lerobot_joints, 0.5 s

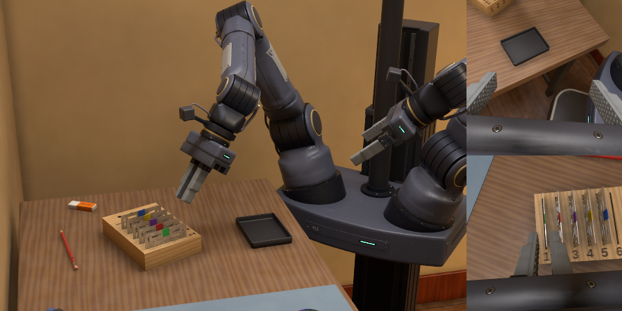R joints -10 29 14 84 121 -59 67, 603 -170 982, 53 -23 -82, -40 -92 0, 12. L joints -30 -5 -23 107 26 69 102, 363 104 1062, 12 -74 -67, -98 -21 6, 110. Torso joints 397. Camera 1743 635 1644, -79 -48 -38, -52 85 0
{"right_j1.pos": -10.2, "right_j2.pos": 29.2, "right_j3.pos": 13.7, "right_j4.pos": 84.2, "right_j5.pos": 121.1, "right_j6.pos": -59.0, "right_j7.pos": 67.3, "right_grip.pos": 11, "left_j1.pos": -30.5, "left_j2.pos": -5.1, "left_j3.pos": -22.8, "left_j4.pos": 107.0, "left_j5.pos": 26.4, "left_j6.pos": 68.6, "left_j7.pos": 101.7, "left_grip.pos": 100, "t1.pos": 397.4}

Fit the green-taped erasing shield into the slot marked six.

{"right_j1.pos": -7.5, "right_j2.pos": 35.4, "right_j3.pos": 11.6, "right_j4.pos": 82.5, "right_j5.pos": 118.0, "right_j6.pos": -53.0, "right_j7.pos": 68.7, "right_grip.pos": 11, "left_j1.pos": -30.5, "left_j2.pos": -5.1, "left_j3.pos": -22.8, "left_j4.pos": 107.1, "left_j5.pos": 26.3, "left_j6.pos": 68.6, "left_j7.pos": 101.7, "left_grip.pos": 100, "t1.pos": 397.4}
